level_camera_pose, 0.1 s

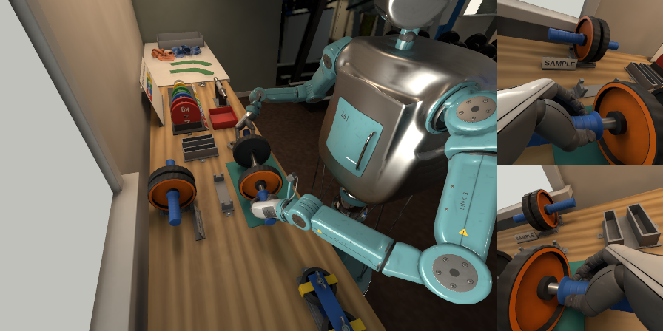R 1 592 853, 30 57 -77, -93 35 -11, 22, tips 15 26 124, 22 62 125, 5 64 126. L 51 593 523, 4 53 84, 92 -34 17, 22, tips 15 -25 124, 22 -62 125, 5 -63 126. Base. Camera 1479, 0 65 76, 100 0 0
R500648463530557423407535489022t500500500i500500500m500500500 L513648381504553584592466517022t500500500i500500500m500500500 B500500500

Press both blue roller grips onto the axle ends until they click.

R501648461530557423407535489007t506544478i498472487m500482491 L512648383504553584592466517007t505456479i498528487m500520490
